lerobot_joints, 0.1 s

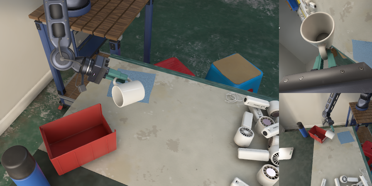R joints -33 41 -1 103 -95 -65 -38, 680 492 218, -32 86 -40, -7 -44 -89, 14. Camera 1287 796 873, -63 -25 -73, -38 93 1
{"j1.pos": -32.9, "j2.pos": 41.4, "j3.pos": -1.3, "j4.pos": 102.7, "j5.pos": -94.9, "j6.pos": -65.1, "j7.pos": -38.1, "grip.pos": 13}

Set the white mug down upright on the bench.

{"j1.pos": -37.2, "j2.pos": 38.5, "j3.pos": -0.5, "j4.pos": 106.6, "j5.pos": -93.8, "j6.pos": -57.7, "j7.pos": -51.3, "grip.pos": 0}
